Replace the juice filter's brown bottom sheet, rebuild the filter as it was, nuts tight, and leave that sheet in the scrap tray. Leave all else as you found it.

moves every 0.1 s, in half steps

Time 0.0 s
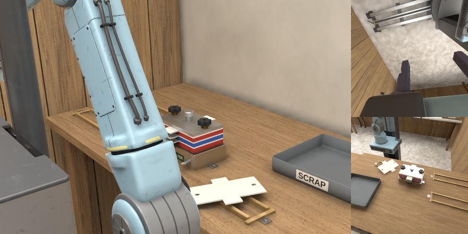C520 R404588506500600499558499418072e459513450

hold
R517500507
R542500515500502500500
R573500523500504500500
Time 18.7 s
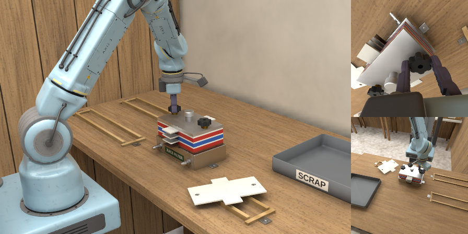C520 R490629605500600500494500600035e471526544

hold
R500500498500502498512
R501500494500504498500
R500500490500514500500
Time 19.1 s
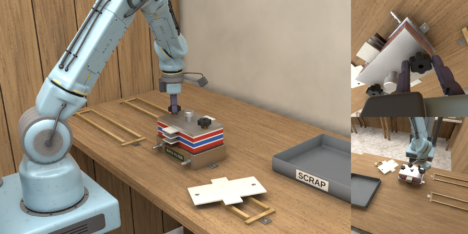C520 R490629604500600500491500600038e471526544

R491502495500552500500
R482502499500590500500
R479498507500606498500
R480498509500608500500
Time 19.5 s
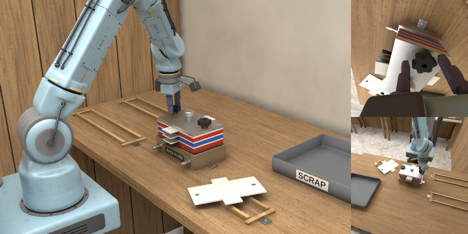C520 R487629604500600500547500588047e465523547

R483500516502608500500
R487500518500608500500
R491500521500610500500
R495500521500614500500
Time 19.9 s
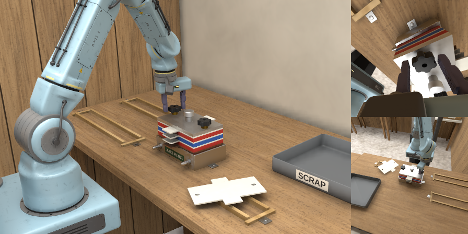C520 R484629607500600500597500525047e458522554

R501500522500614500500
R505500523500616500500
R511500522500614500500
R515500519500616500500
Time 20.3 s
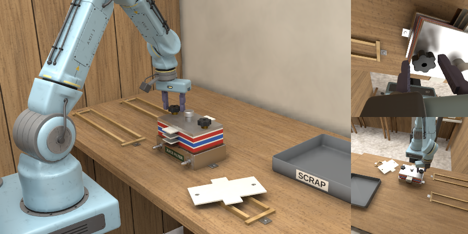C520 R485629612500600500582500443047e453523561

R518500515500616500500
R519500509500612500500
R521500505500614500500
R522500501500616500500
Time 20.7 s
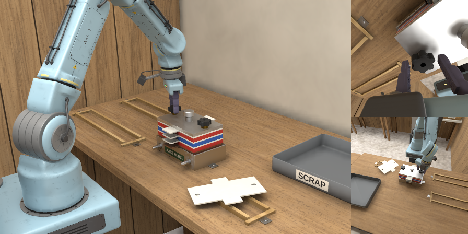C520 R489629615500600500510500401047e449525567

R523500497500616500500
R522500491500616500500
R520500487500616500500
R515500482500614498500
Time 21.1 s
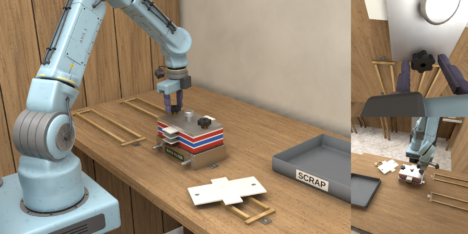C520 R494629613500600500430499428047e445527572

R511500479500614498500
R507500479502614500500
R499500478502614500500
R491500480500614500500e467502515
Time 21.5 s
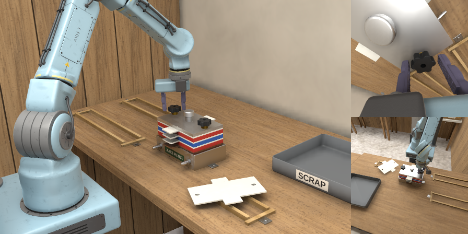C520 R495629608500600500400500507047e439528577

R490500488500580500500
R497500493500534500500
hold
hold
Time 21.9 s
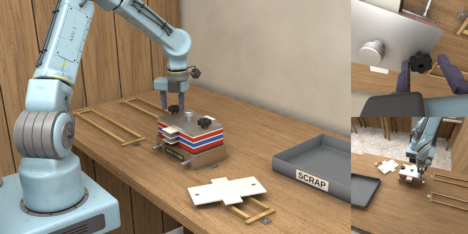C520 R494629607500600500410500543047e436528578

R500500500500498500460
R500500500500498500460
R500500500500500500460
R500500500500500500460
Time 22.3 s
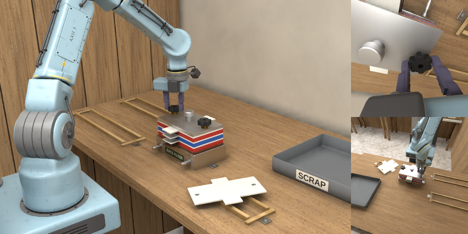C520 R494629607500600500409500542036e436528578

hold
hold
R502500500500498500500
R503500507500464500500
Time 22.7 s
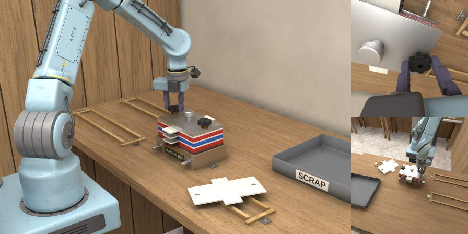C520 R494629607500600500408500539035e436528578

R502500512500418500500
R499502518500392500500
R497502518500386500500
R491502517498382500500
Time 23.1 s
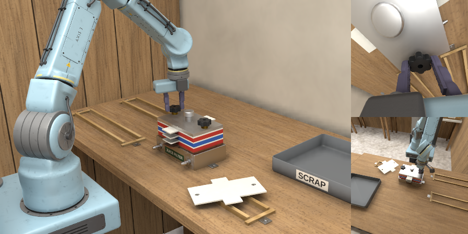C520 R494629610500600500404500472035e442527574

R487502516498382500500
R484502514500382500500
R482502511500384502500
R479502507498384502500
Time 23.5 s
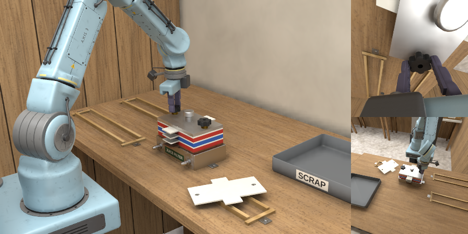C520 R492628613500600500471500404035e447525569

R477502503498384500500
R478502499498384500500
R477502492498384500500
R479502489498386500500
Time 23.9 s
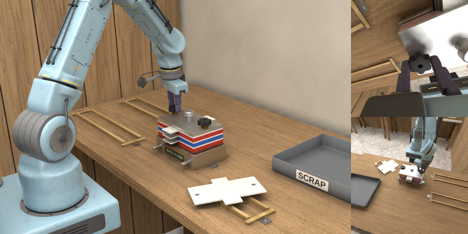C520 R488628613500600501555501416035e452524563

R482502485496384499500
R485502481496384499500
R489502480496386499500
R493502479498384498500
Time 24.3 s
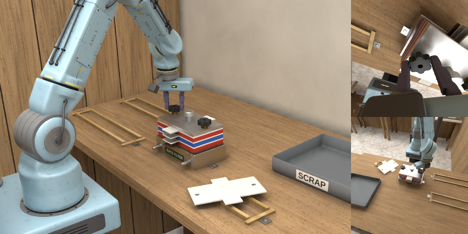C520 R486628610499600501597501477035e457523557

R497502477498384498500
R501502478498388498500
R505502481498388498500
R509502483498392498500
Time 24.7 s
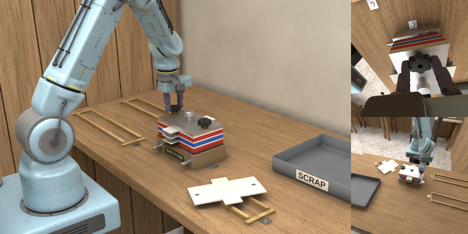C520 R486628606500600500574500567035e462523551

R512502486500390498500
R516502488500390500500
R517502493500390500500
R515502496500412500500
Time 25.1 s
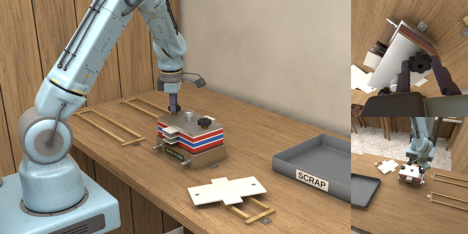C520 R489628605500600500502500600035e469525545

R509502497500454500500
R502502498500488500500
hold
hold
R501502494500504500512
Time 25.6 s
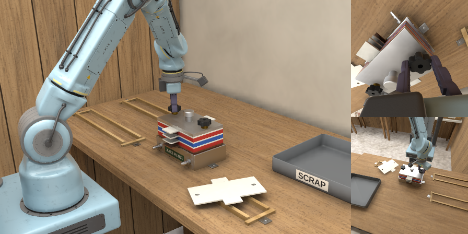C520 R490628605500600500490500600035e471526544

R500502490500516500500
R491502491500552500500
R482500499500588500500
R478498509500606500500
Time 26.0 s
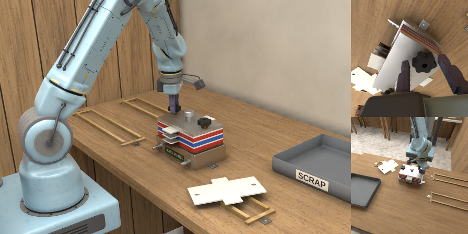C520 R488629603500600500528500596047e468524545

R480500511500608500500
R484500514500608498500
R487500518500612500500
R491500521500610500500
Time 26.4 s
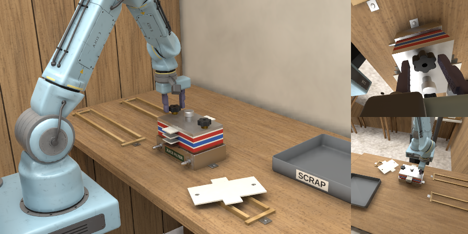C520 R485629606500600500584500554047e460522551

R497500522500612500500
R498498524500614500500
R505500523500616500500
R511500522500616500500
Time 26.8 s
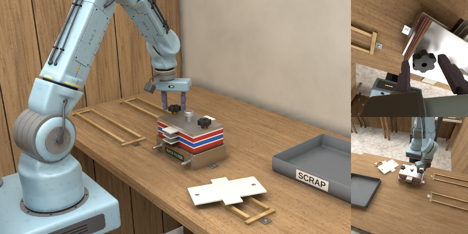C520 R484628611500600500592500461047e455523559

R513500518500614500500
R516500515500614500500
R519500509500612500500
R523500506500614498500
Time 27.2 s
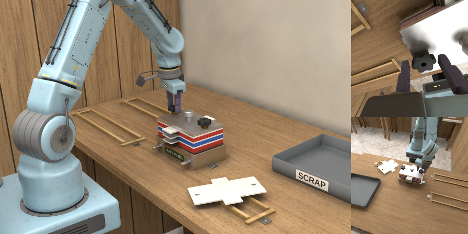C520 R487628614500600500540500408047e450525565

R524500502500614500500
R523500497502616500500
R522500491502616500500
R518500487500614500500
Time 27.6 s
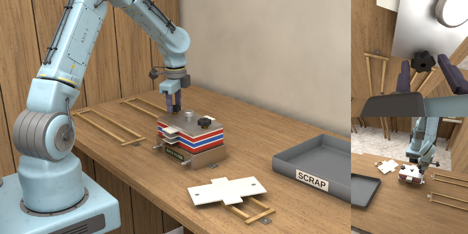C520 R492628614500600500457500410047e447526570

R515500482500614500500
R511500479500616500500
R508500477500614500500
R499500478500616500500
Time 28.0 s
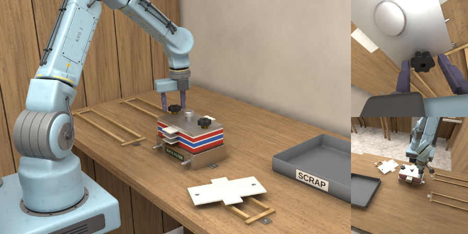C520 R495628610500600500401500485047e441528575

R491500480500614498500
R490500486500582498500
R497500495500532500500
hold
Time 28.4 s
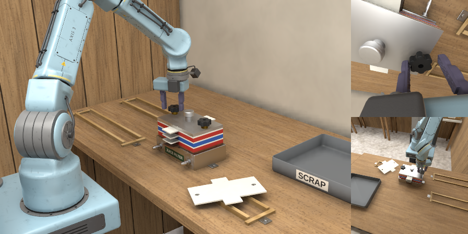C520 R494628607500600500409500542047e436529578

R500500500
R500502500500500500460
R500500500500500500460
R500500500500500500460
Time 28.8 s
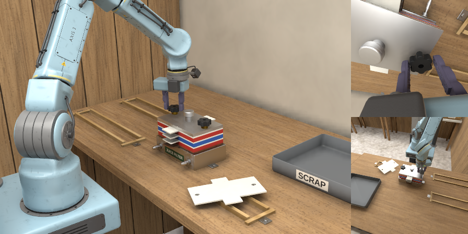C520 R494629607500600500409500542036e436529578

R500500500500500500490
R500500498500500500490
R502500498500498500490
hold
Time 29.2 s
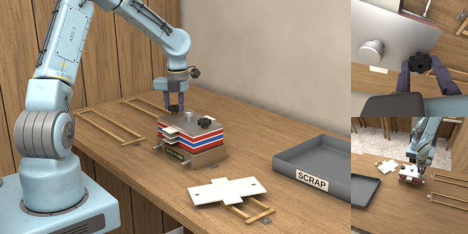C520 R494629607500600500409500542035e436529578

R501500504500466500500
R502500512500418500500
R500500516500390500500
R497500518500386500500
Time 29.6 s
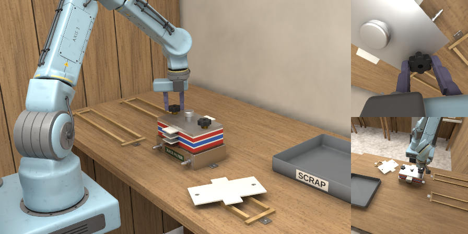C520 R494629609500600500400500493035e440527575

R491500517500382500500
R488500514498386500500
R484500512498384500500
R482500509498386502500
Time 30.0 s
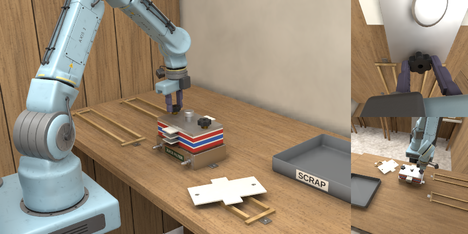C520 R493628612501600500433500426035e446526570

R479500505498384502500
R479500503498384502500
R478500497498384502500
R479500493498386500500
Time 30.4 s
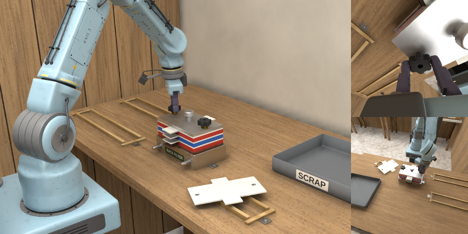C520 R489628613500600501524501403035e450524565

R479500489498384500500
R482500485496386499500
R486500484496386499500
R489500480498386500500
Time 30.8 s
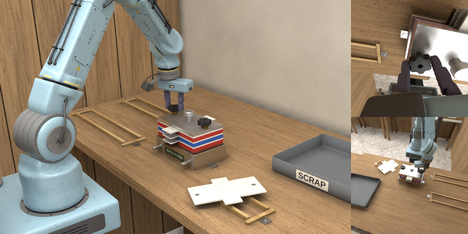C520 R486628611500600501590501457035e455523559

R495500479498386498500
R497500477498382498500
R503500480498386498500
R505500481498390498500
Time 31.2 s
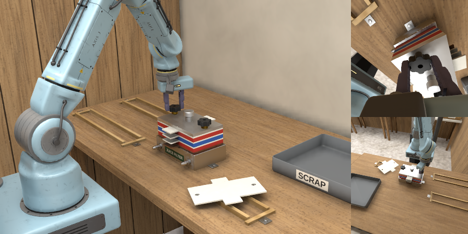C520 R486628608499600500595501531035e460523552

R509500483500390498500
R512500486500390500500
R514500488500390500500
R515500492500392498500
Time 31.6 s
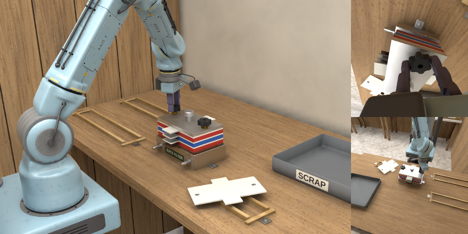C520 R488628605500600500531500595035e467524546

R513500496500412500500
R507500497500454500500
R502500498
hold
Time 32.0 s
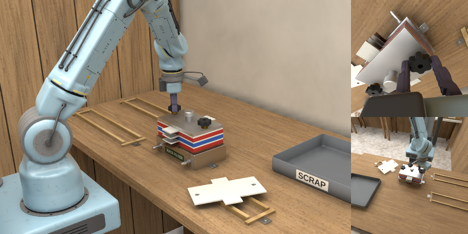C520 R490628605500600500490500600035e471526544

hold
R499500494500504500512
R498500490500516500500
R489500490500552500500
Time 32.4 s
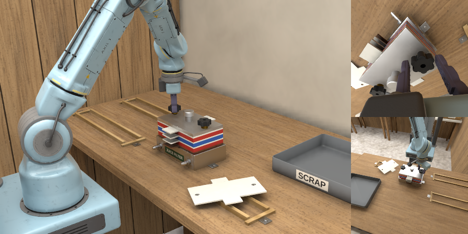C520 R490628603500600500500500600047e470525543

R482500499500590500500
R479500507500608500500
R480500509500610500500
R483500516500610500500
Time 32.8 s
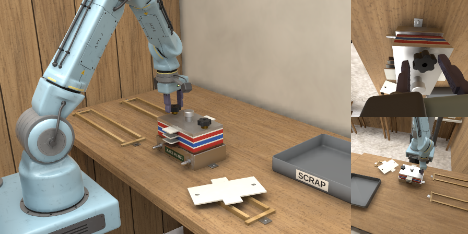C520 R486628604500600500564500577047e463522548

R487500518500610500500
R493500521500610500500
R495500521500612500500
R500500524500616500500
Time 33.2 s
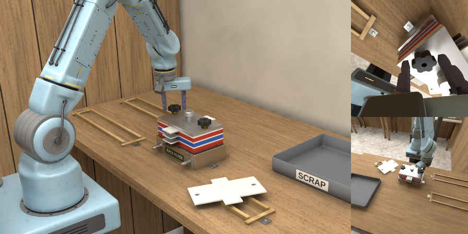C520 R484628609500600500600500494047e457522555

R505500523500616500500
R511500522500616500500
R513500518500614500500
R516500515500614498500
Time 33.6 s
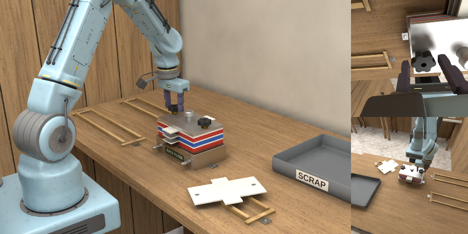C520 R486628614500600500560500420047e452524562

R519500509500614500500
R523500506500616500500
R524500500500616500500
R523500497502616498500
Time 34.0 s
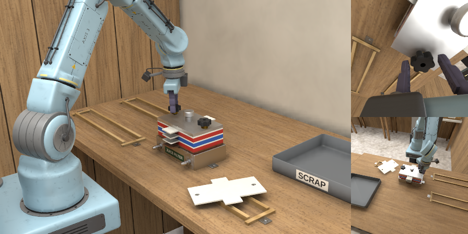C520 R491628614500600500476500403047e448525568

R520500491502612500500
R518500487500612500500
R517500484500614500500
R511500481500614500500
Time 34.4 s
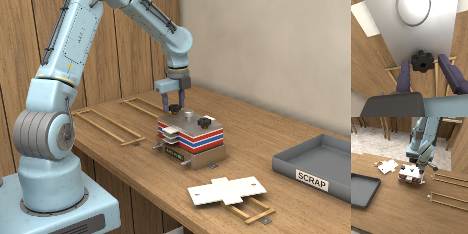C520 R495628612500600500411500454047e444527573

R508500477500616500500e479502515
R499500478502616500500
R491500478502612500500
R490500486500578500500
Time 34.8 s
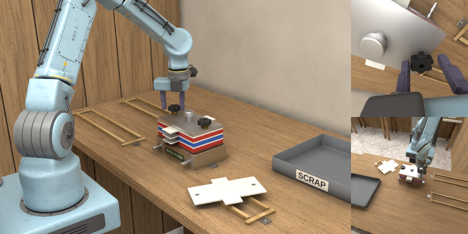C520 R495628607500600500404500528047e438528576

R497500495500534500500
R500500500
hold
R500500500500498500460
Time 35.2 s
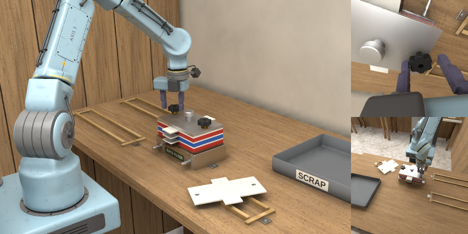C520 R494628607500600500409500542047e437528577

R500500500500500500460
R500500500500500500460
R500500500500498498463
hold
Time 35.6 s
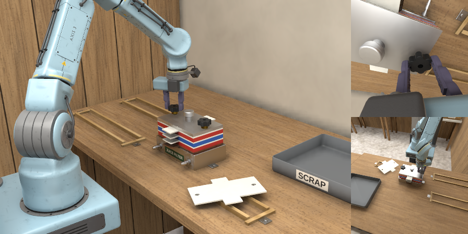C520 R494628607500600500409500542035e436528577

R502500498498500500500
R502500500498500500500
R501500504500466500500
R502500512500420500500
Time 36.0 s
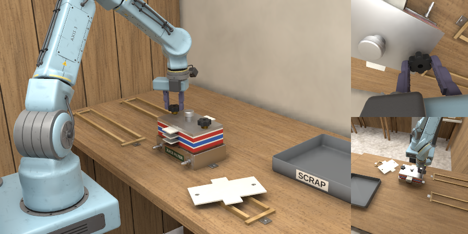C520 R494628608500600500403500524035e437528577

R500500516498394500500
R497500518498388500500
R493500517500388500500
R490500515500384500500
